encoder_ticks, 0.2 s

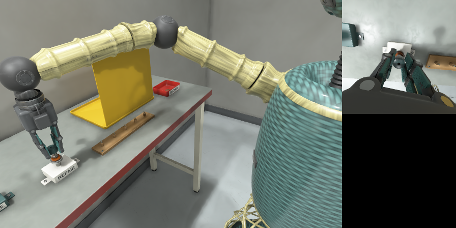R joints 116 8 73 74 118 85 -87, 806 143 100, 0 0 -100, -53 -85 0, 25. Torso joints 443. Base. Camera 334 537 502, 21 -83 -52, -98 -22 -4
3362,2139,2876,2891,3387,3018,1058,25,443,0,0,2048

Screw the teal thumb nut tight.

3372,2135,2860,2891,3402,3008,1190,12,443,0,0,2048
